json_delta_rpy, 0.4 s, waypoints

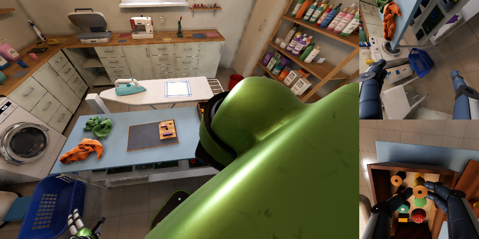R 262 -867 107, -1 1 -100, -85 52 2, 22, tips 0 -20 145, 12 19 146, -12 19 147. L 368 250 142, 72 8 -69, -69 -7 -72, 126, tips 0 75 145, 12 -74 147, -12 -74 147. Base. Head -48 52. Camera 81 -59 855, 41 -46 -79, -74 -67 0

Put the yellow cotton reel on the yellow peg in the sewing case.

{"right": {"position": {"x": -0.8, "y": -1.0, "z": -11.2}, "rotation": {"roll": -0.4, "pitch": 0.2, "yaw": -0.5}, "grip": 0.05, "thumb": {"thumb_x": 0.0, "thumb_y": 4.7, "thumb_z": -1.7}, "index": {"index_x": 0.0, "index_y": -4.4, "index_z": -1.2}, "middle": {"middle_x": 0.0, "middle_y": -4.8, "middle_z": -1.3}}, "left": {"position": {"x": 0.2, "y": 0.2, "z": -0.1}, "rotation": {"roll": -0.1, "pitch": 0.0, "yaw": 0.0}}, "base": {"forward": 0.1, "left": -0.1, "turn_left": 0.0}}
